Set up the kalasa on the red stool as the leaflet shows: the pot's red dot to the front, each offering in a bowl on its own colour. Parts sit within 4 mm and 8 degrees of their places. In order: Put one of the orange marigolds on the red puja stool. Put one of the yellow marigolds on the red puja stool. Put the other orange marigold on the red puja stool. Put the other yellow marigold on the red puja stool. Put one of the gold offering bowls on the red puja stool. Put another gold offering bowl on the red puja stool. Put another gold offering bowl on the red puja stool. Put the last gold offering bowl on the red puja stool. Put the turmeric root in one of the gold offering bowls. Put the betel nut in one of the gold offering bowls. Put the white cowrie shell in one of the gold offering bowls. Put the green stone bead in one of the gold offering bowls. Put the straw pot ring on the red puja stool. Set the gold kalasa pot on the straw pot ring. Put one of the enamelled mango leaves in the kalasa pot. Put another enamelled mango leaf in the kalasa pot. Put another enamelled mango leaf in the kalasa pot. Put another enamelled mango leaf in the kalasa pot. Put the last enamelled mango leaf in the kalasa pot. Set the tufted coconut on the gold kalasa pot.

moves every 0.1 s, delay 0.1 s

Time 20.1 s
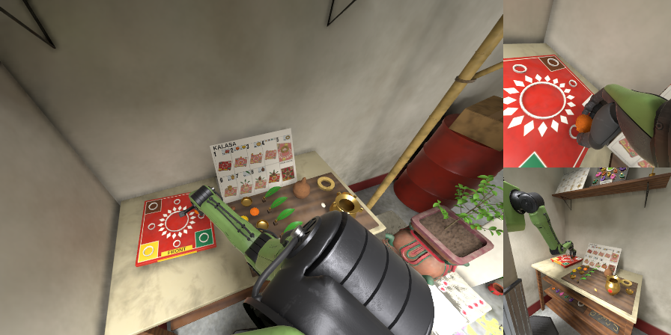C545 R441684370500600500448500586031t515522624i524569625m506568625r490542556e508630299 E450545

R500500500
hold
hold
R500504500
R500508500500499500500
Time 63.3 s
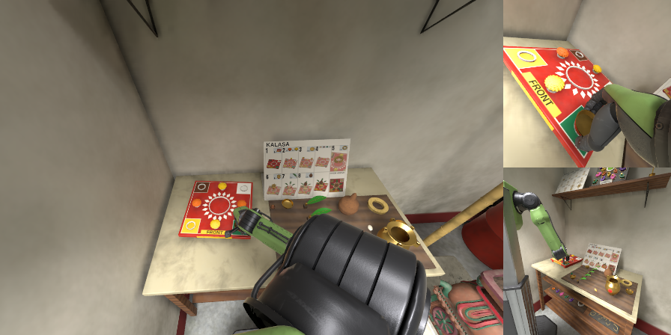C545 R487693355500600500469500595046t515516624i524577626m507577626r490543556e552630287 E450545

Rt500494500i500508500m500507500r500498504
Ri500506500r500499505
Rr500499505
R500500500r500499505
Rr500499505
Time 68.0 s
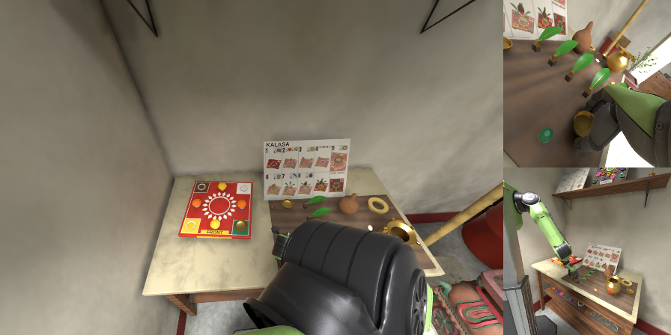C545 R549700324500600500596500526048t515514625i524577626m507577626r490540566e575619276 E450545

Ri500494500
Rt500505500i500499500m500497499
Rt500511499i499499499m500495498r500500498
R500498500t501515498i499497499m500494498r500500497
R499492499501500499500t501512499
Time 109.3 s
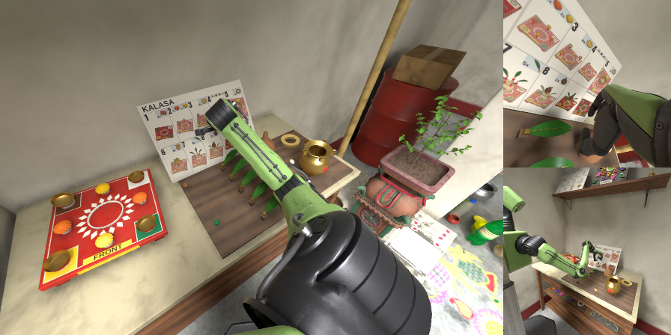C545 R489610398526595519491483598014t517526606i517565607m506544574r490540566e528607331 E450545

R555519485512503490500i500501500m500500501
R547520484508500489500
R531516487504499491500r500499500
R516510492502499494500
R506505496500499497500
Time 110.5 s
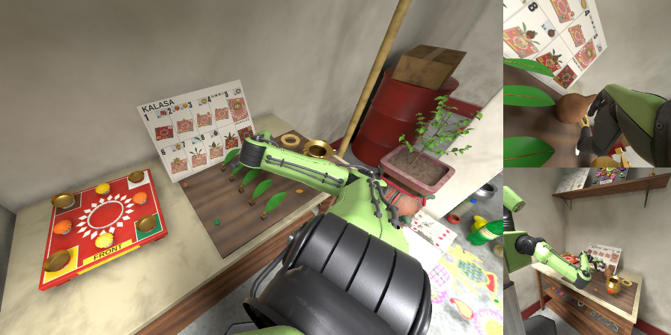C545 R514619391543584534489468594012t518527606i518566607m506544574r490540566e566595325 E450545

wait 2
R500499499
R500495499e501495500
R500490500e501490500
R500486500e501485500
R500482500e501481500
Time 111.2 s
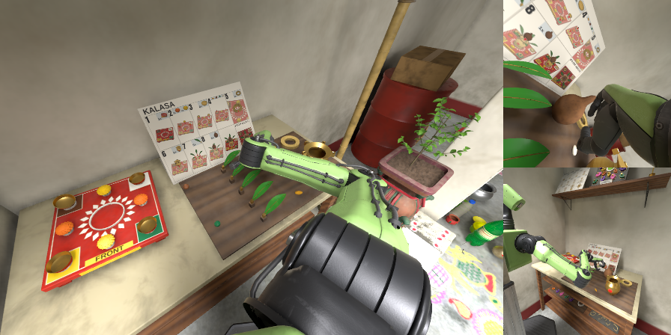C545 R514619390543584534489468594012t518527606i518566607m506544574r490540566e566596325 E450545

R500478500e500478500
R500474500e500477501
R501472499e500476502
R501474500e500477501
R500475500e500478501
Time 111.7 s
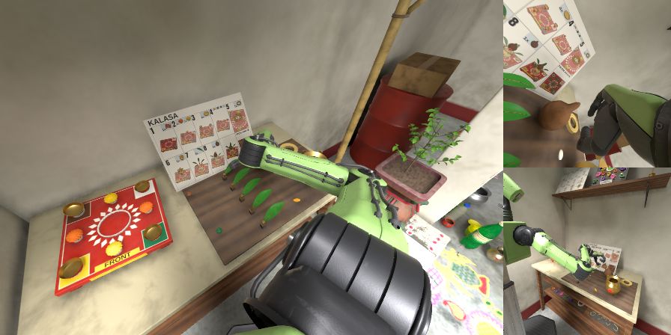C545 R515618390544583534489467594012t518527606i518566607m506544574r490540566e566596325 E450545

R500477500e500478500
R500478500e501478500
R501478500e501478500
R501478499e501478500
R501478499e501478500
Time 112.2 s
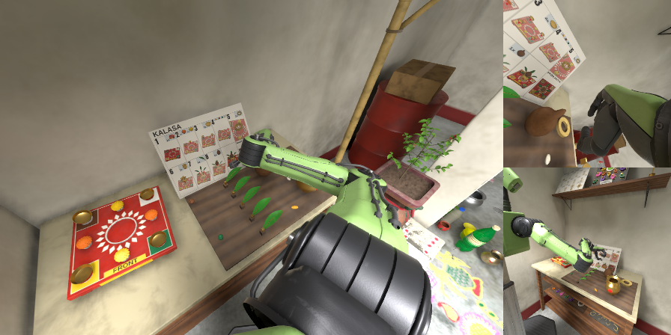C545 R514618390544583534489467594012t518527606i518566607m506544574r490540566e566596325 E450545

R500476500e500478501
R500476500e500478501
R500478500e500478500
R501478500e501478500
R501477500e500478500
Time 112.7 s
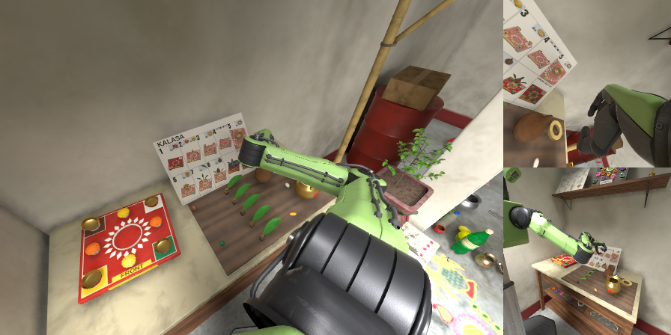C545 R514618390544583534489467594012t518527606i518566607m506544574r490540566e566596325 E450545

R501477500e500478500
R500478500e500478500
R500477500e500478500
R500477499e500478500
R501480499e501478499
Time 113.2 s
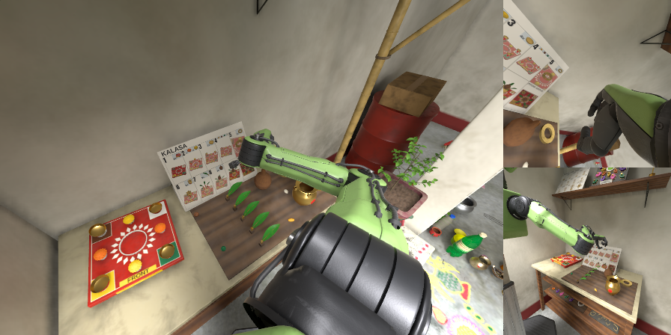C545 R514618390544583534489467594012t518527606i518566607m506544574r490540566e566596325 E450545

R501485500e502480498
R500490500e501486499
R500495500
hold
hold
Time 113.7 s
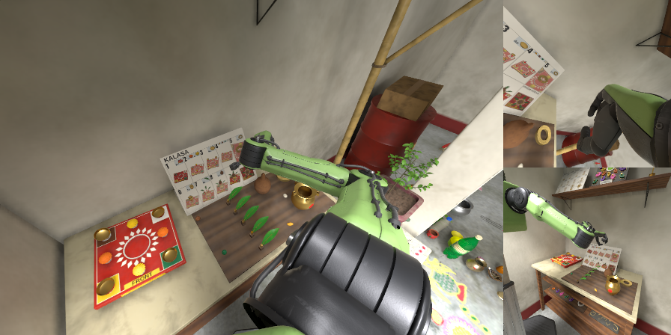C545 R515620390543584534489468594012t518527606i518566607m506544574r490540566e566595325 E450545

hold
hold
R501507497499500500500
R503517495498500501500
R506532492496499501500
R509546488494498502500
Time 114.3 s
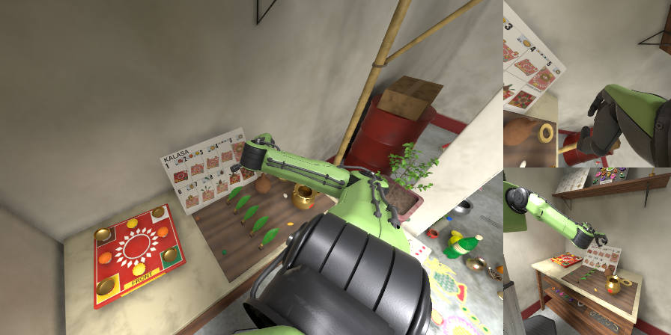C545 R515623389543584533489469594012t518527606i518566607m506544574r490540566e567596324 E450545

R511555484493498504500
R512558481492498506500
R514559478492499507500
R516558477492499508500
R517557475492499510500
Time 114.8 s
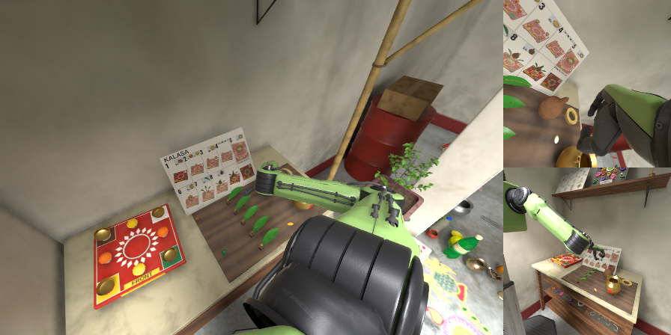C545 R522653380535591522488481597012t518527606i518566607m506544574r490540566e575600314 E450545

R519556474492500511500
R523555473492501512500
R527553474492503514500
R532547479493504514500
R534539485494505512500
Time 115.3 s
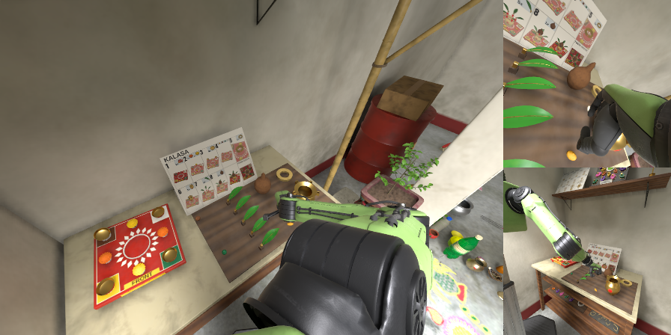C545 R533684366514599507492494599012t518527606i518566607m506544574r490540566e583601301 E450545

R528527492496504509500
R518514498498503505500
R509505500
R502501500500500501500
hold
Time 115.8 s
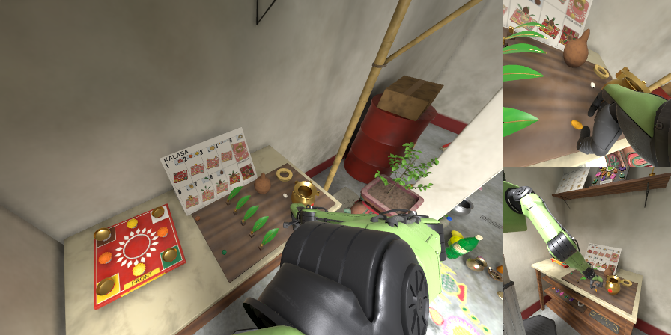C545 R545697362500600500499500600012t518527606i518566607m506544574r490540566e586600297 E450545

hold
hold
R499503501500501499500
R497508502500502499500
R495514502500502500500
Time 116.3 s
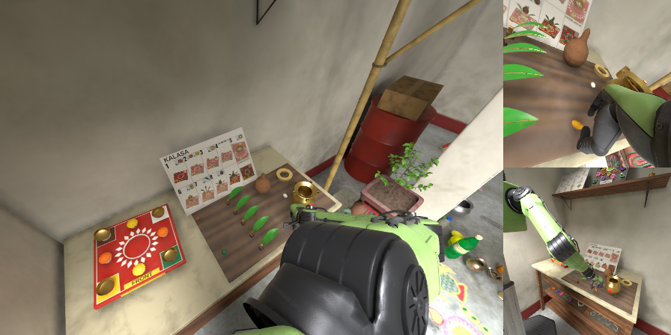C545 R545698362500600501499499600012t518527606i518566607m506544574r490540566e585601297 E450545

R495518502500502500500t500503500i500498500
R497516501t500503499m500500499r500500499
R499510500500500500500t500502500m500500501r500501500
R500505500t500501499m500500499
Rt500500501m500500501r500500501
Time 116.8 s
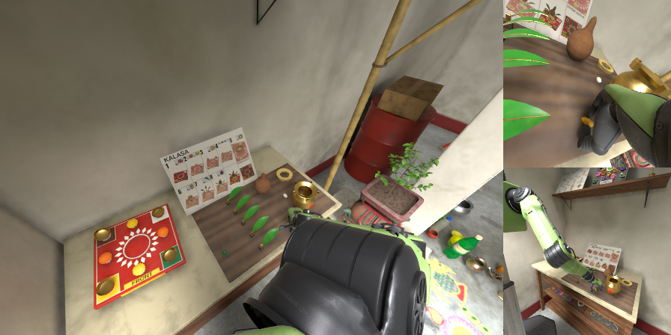C545 R543705362500600500501500600009t518530606i518564607m506543574r490540566e580610293 E450545

Rt500501500i500498500m500500499r500500499
R500499500500500500500t500502500i500497500m500500501r500499500
Rt500504500i501495500
Rt500504500i501495500r500500501
Ri501495500
Rt500499500i499500500
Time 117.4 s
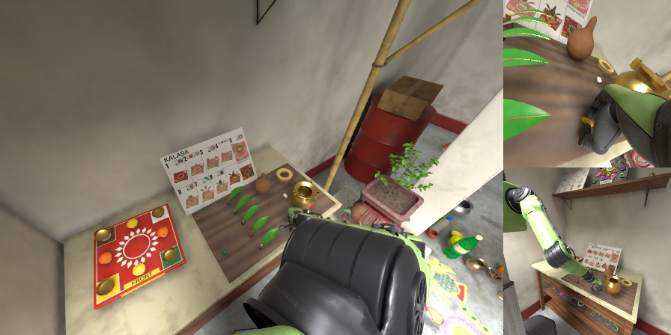C545 R543705363500600500501500600003t518533607i519560608m506543575r490540566e579610293 E450545

Rt500500499i500498499m500500499r500500499
Rt500502498i500497498m500500497r500500497
hold
Rt501504499i501496499m500500497r500500497
Rm500500497r500500497
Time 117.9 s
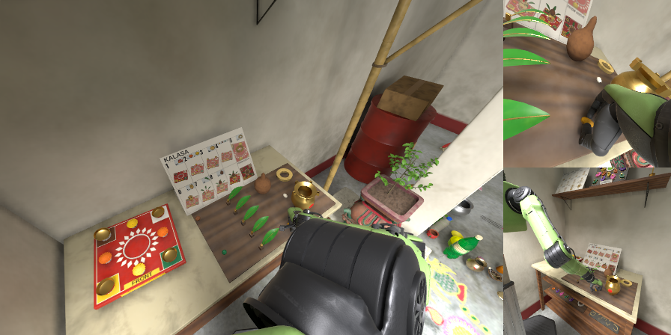C545 R543705363500600500501500600002t518534606i518559608m506543572r490540564e579610293 E450545

Rt500503499m500500497r500500497
R499499500m500500497r500500497
R499493500
R499485499i500496498m500500497r500501498
R495473495501501500500
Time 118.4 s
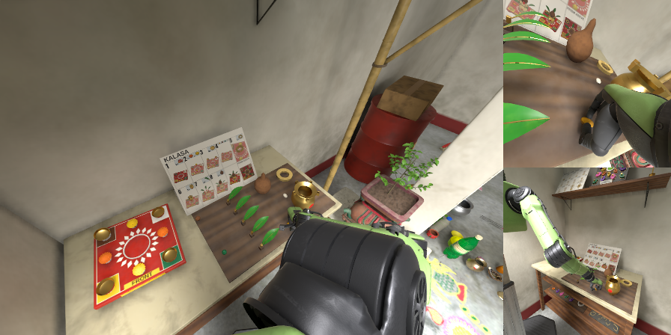C545 R543703363500600500501500600002t518534606i519558608m506544568r490540560e580609294 E450545

R490463491501504500500
R486462490501510500500m500501498r500501498
R483466490502516499500
R477471491503519498500
R472475494502519499500
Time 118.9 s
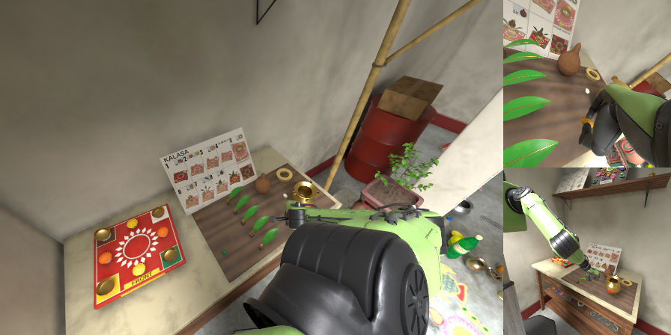C545 R536684359501600503519496598003t518534606i518558608m506544564r490542557e586598299 E450545

R468479501501519500500
R467482507500518500500
R474487508499513500500
R485492506499508499500
R494496503
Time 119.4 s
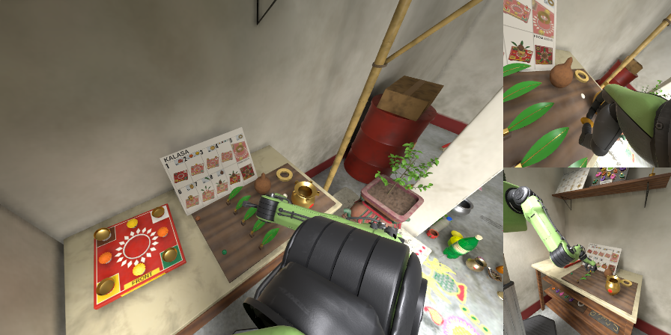C545 R521675360503600504548496588003t518534606i518558608m506545564r490542557e573614298 E450545

R499498500500501500500
hold
R500500500
hold
B500500504
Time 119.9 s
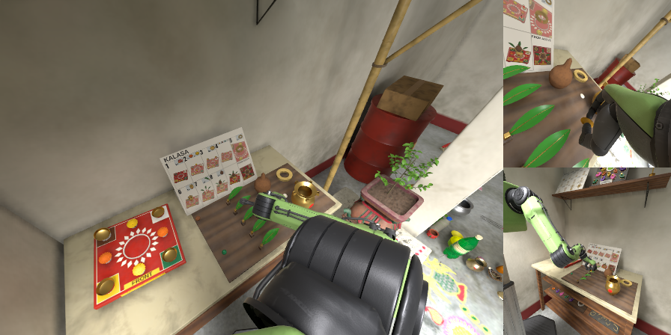C545 R520674361503600503550496587003t518534606i518558608m506545564r490542557e570615299 E450545

B500500512
B500500522
B500500532
B500500540
R499500500 B500500547
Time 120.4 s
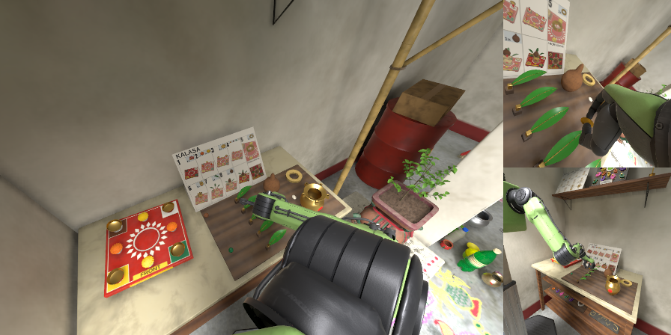C545 R520674361503600503550496587003t518534606i518558608m506545564r490542557e571615298 E450545

R499500500 B500500554
Rt500503499i501495497 B500500561
R499499500 B500500566
R499499500500499500500 B500500571
B500500574
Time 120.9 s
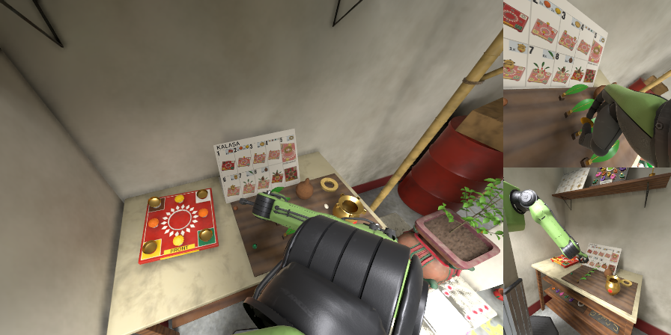C545 R520674361503600503549496587003t518534606i518558608m506545564r490542557e572616297 E450545

B500500577
B500500580
R499500500 B500500581
B500500580
B500500578
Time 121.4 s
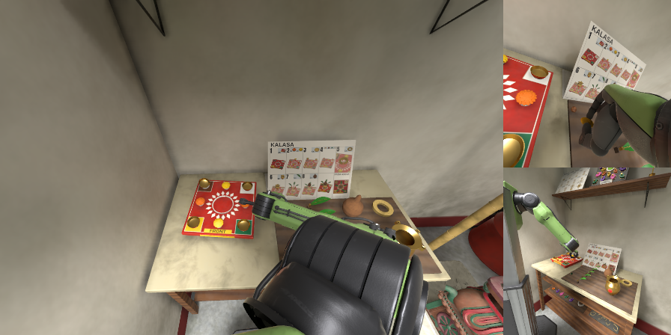C545 R520674361503600503549496587003t518534606i518558608m506545564r490542557e572616297 E450545

B500500576
B500500573
B500500570
R500500499 B500500565
B500500558
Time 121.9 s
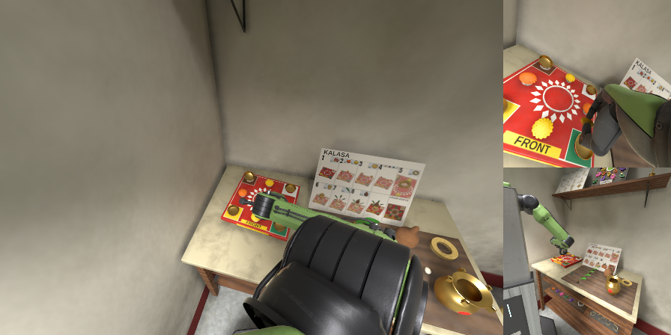C545 R520674361503600503549496587003t518534606i518558608m506545564r490542557e572616297 E450545

B500500550
B500500543
R501500500 B500500535
R501500500 B500500527
B500500518
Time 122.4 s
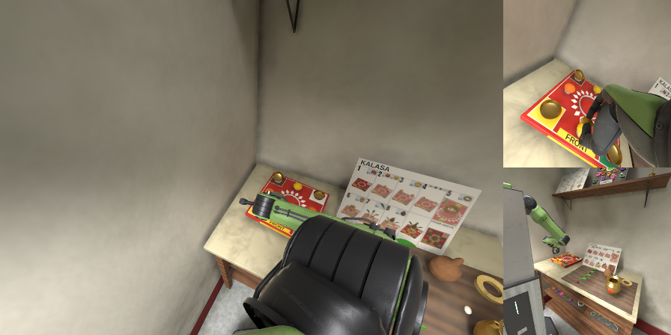C545 R520674361503600503549496587003t518534606i518558608m506545564r490542557e571616298 E450545

B500500509
R501500499500501500500
hold
hold
hold
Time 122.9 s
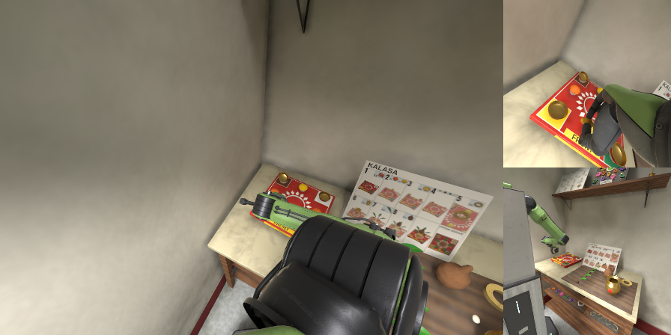C545 R520674361503600503550496587003t518534606i518558608m506545564r490542557e570615299 E450545

hold
R500503500
R500509500e500509500
R500517500e500518500
R499524500e500523499
R499525500e499523499
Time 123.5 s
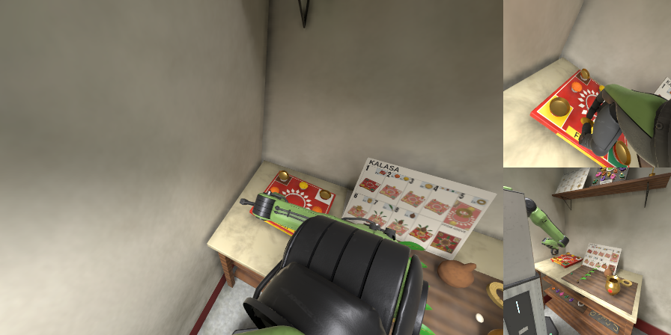C545 R520674361503600503550496587003t518534606i518558608m506545564r490542557e570614299 E450545

R499523499e499522499
R499518499e501520501
R500510499e501513501
R500502500
hold
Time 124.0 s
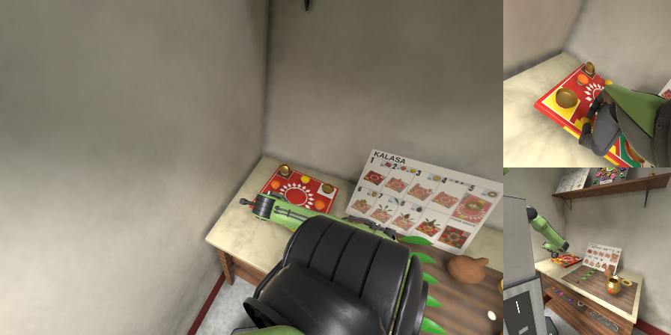C545 R520674360503600503549496587003t518534606i518558608m506545564r490542557e570615299 E450545

hold
hold
R497500507500502500500
R494499516500504500500
R488497528500507500500
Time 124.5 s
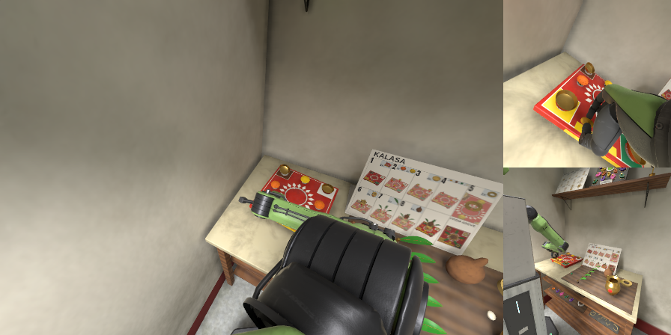C545 R519674363503600503551496586003t518534606i518558608m506545564r490542557e568616300 E450545

R484494535500509501500
R486493529499508501500
R490495519499506500500
R496497509
hold
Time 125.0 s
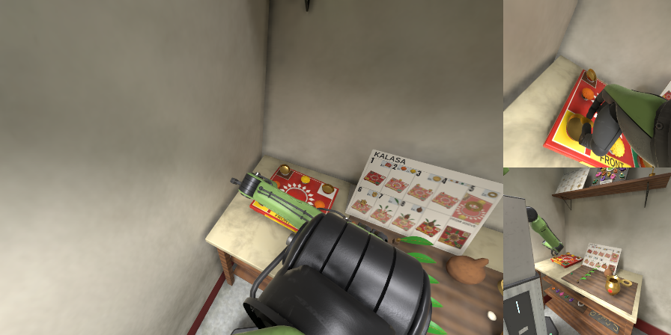C545 R513671376502600501562498578003t518534606i518558608m506545564r490542557e554620307 E450545

hold
hold
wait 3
R499500500500500500500
hold
hold
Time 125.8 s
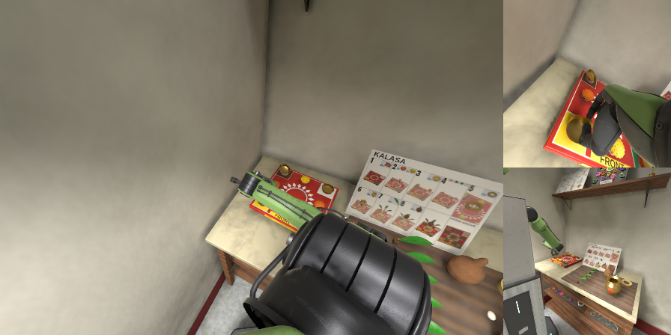C545 R513671377502600501562498578003t518534606i518558608m506545564r490542557e553620308 E450545

hold
R499504500500501501500
R499509500
R499514500499500502500
R500516500
R500513500499499501500
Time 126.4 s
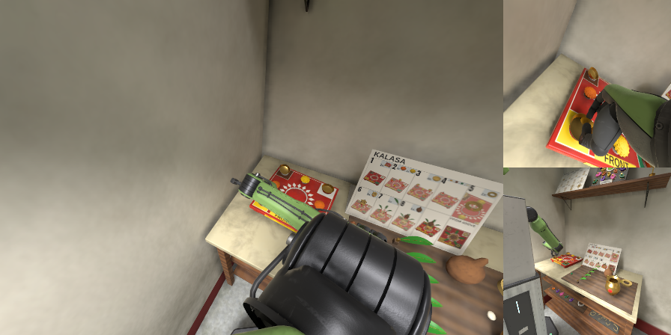C545 R512675377501600500563499578003t518534606i518558608m506545564r490542557e552621307 E450545

R500508500
R500504500
hold
R500501499500500500500
hold
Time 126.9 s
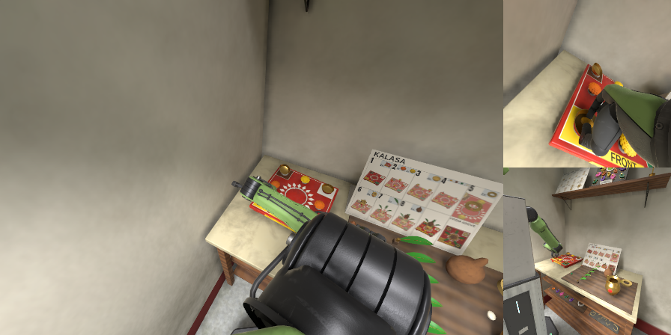C545 R512679377499600499562501578003t518534606i518558608m506545564r490542557e551622306 E450545

Rt500502500i501496498
Rt500501500i500499499
Rt500499500i500501500
Rt500498500i500502500
Rt500497500i500503500
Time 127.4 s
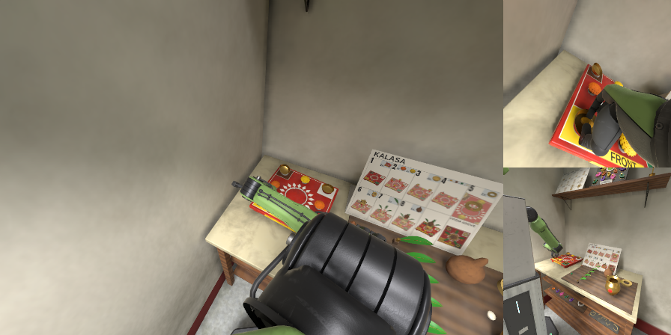C545 R512679377499600499562501579004t518533606i518559608m506545564r490542557e551622306 E450545

hold
hold
Rt500499500i499502501
Rt500499500i499502501
hold
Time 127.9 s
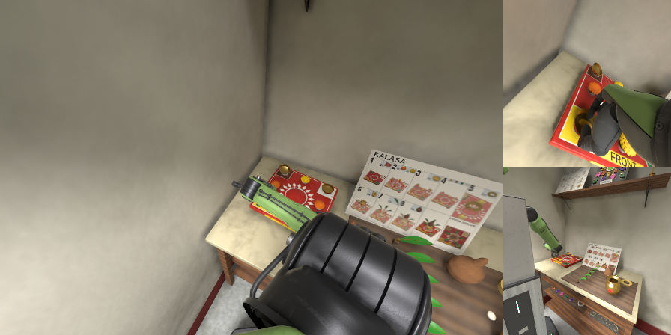C545 R512679377499600499562501579007t518531606i518560607m506545564r490542557e551622306 E450545

Ri499502501
R500499500
R500493500i499502501
R500485501502501499500t500495500i499507500m500500502r500500501
R503476503504506500500t499493501i499508500m500499505r500499505
R506472505507513502500t499494500m500500506
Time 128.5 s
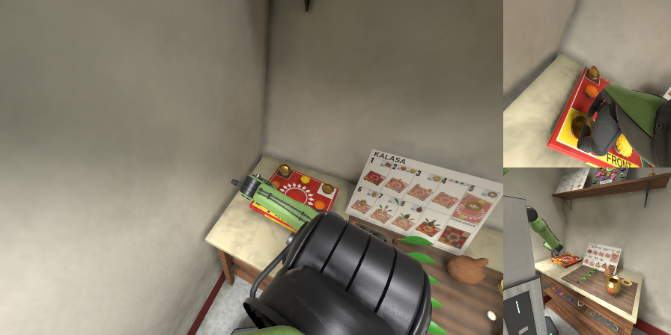C545 R513674377500600501563499577013t518528606i517566608m506544565r490542557e552621307 E450545

R509481509510521506500m500500506r500499506
R511494513513526511500m500500505r500499505
R510501515514528513500i500500499
R510502514515528514500
R509502513516527515500m500500501
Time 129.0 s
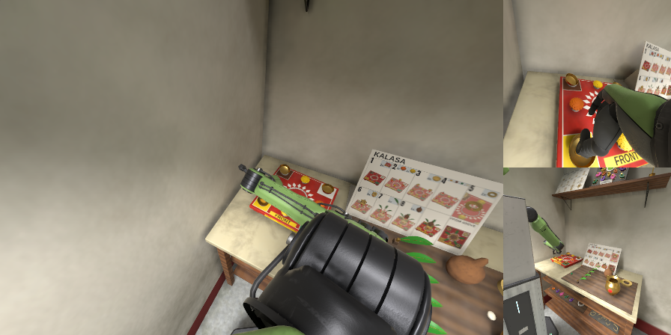C545 R517668384489596526591499542019t517523606i517570608m506544573r490540566e554619310 E450545

R509502513515527515500
R509501512515526514500
R507500510514523513500
R505498508510516509500
R503498505506510506500
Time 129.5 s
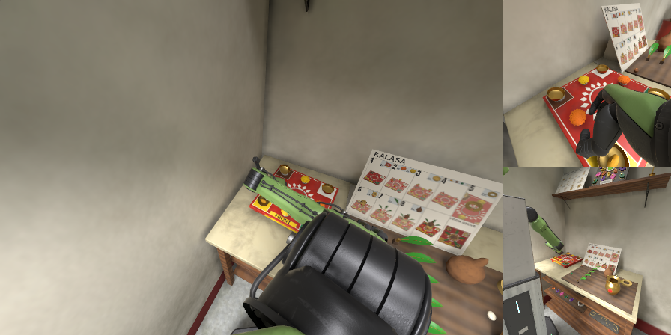C545 R521669392485581557598519499019t517523606i517570607m506544574r490540566e553618311 E450545

R502499502503505503500
hold
R500500500500500500500
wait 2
B500500493
B500500480
